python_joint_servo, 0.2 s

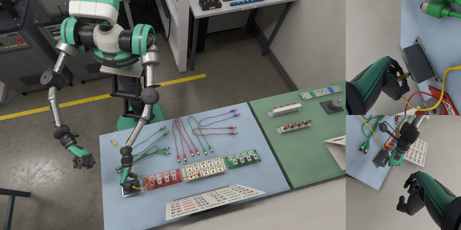R joints 70 16 -73 56 99 -24 -106, 703 32 1073, 85 16 -49, -17 98 1, 14, tips 17 26 106, 17 67 108, 6 43 74, -10 40 66, -21 39 59. L joints 63 18 -85 38 -5 -34 21, 729 280 921, 48 74 -46, -81 58 7, 3, tips 19 -33 106, 18 -58 107, 7 -45 62, -10 -43 56, -22 -41 51. Torso joints 381. Base. Camera 801 543 2021, -46 -12 -88, -20 98 -3
right.servo_j([1.217, 0.288, -1.278, 0.986, 1.735, -0.418, -1.846])
right.gripper.move(0.014)
right.move_thumb(0.017, 0.026, 0.106)
right.move_index(0.017, 0.067, 0.108)
right.move_middle(0.006, 0.043, 0.074)
right.move_ring(-0.010, 0.040, 0.066)
right.move_little(-0.021, 0.039, 0.059)
left.servo_j([1.092, 0.317, -1.490, 0.664, -0.089, -0.595, 0.368])
left.gripper.move(0.003)
left.move_thumb(0.019, -0.033, 0.106)
left.move_index(0.018, -0.058, 0.107)
left.move_middle(0.007, -0.045, 0.062)
left.move_ring(-0.010, -0.043, 0.056)
left.move_little(-0.022, -0.041, 0.051)
torso.move(0.381)
base.move(0.000, 0.000, 0.000)

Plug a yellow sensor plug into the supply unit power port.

right.servo_j([1.217, 0.282, -1.275, 0.977, 1.738, -0.421, -1.852])
right.move_ring(-0.010, 0.041, 0.065)
left.servo_j([1.086, 0.302, -1.491, 0.634, -0.100, -0.580, 0.380])
left.gripper.move(0.000)
left.move_thumb(0.020, -0.045, 0.101)
left.move_index(0.020, -0.046, 0.101)
left.move_middle(0.007, -0.045, 0.063)
left.move_little(-0.021, -0.042, 0.051)
